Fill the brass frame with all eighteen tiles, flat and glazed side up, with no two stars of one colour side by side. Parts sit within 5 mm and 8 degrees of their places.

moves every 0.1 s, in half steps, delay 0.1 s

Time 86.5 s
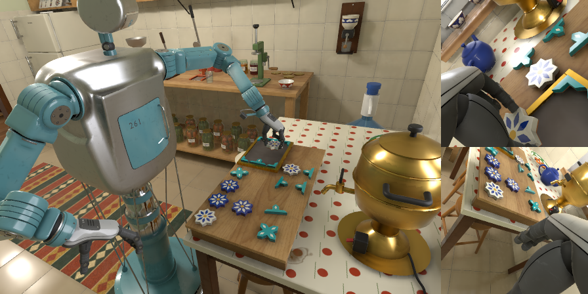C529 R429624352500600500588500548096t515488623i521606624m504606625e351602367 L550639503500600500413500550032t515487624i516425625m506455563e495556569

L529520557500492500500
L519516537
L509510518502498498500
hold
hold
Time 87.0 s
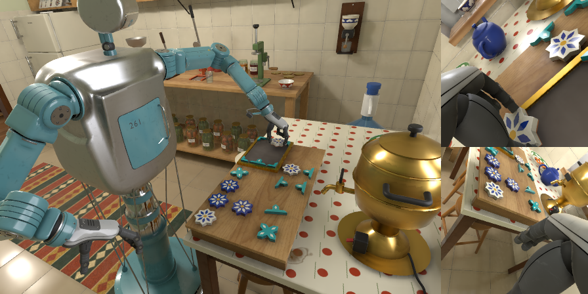C529 R429624352500600500588500548096t515488623i521606624m504606625e351602367 L554643512501600501412500547032t515487624i516425625m506455563e493557571

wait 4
L498500498
hold
hold
hold
L502502500498498500500
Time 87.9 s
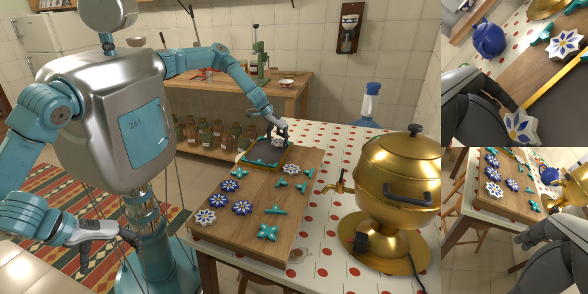C529 R429624352500600500588500548096t515488623i521606624m504606625e351602367 L554643511501600501412500547032t515487624i516425625m506455563e493557571

L504506499498496500500
L504512499498496500500
L502518500
L502518502
L504516503
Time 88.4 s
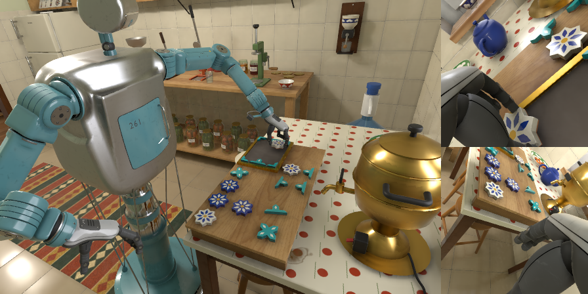C529 R429624352500600500588500548096t515488623i521606624m504606625e351602367 L555646511501600500411501545032t515487624i516425625m506455563e494558569

L506510509
L509504514
L509500516
L507500514
L506500511
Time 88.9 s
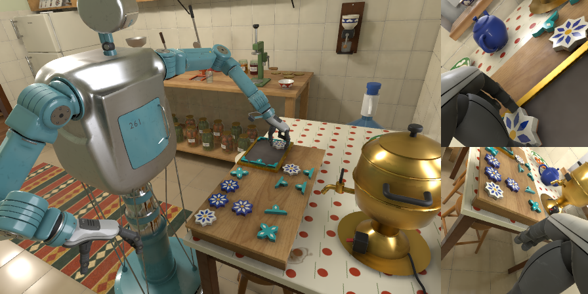C529 R429624352500600500588500548096t515488623i521606624m504606625e351602367 L557648514501600500411501545032t515487624i516425625m506455563e494559569

L505500507
hold
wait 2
L500500500t501491500i500508499
Lt500501500i500501500
Li500499500
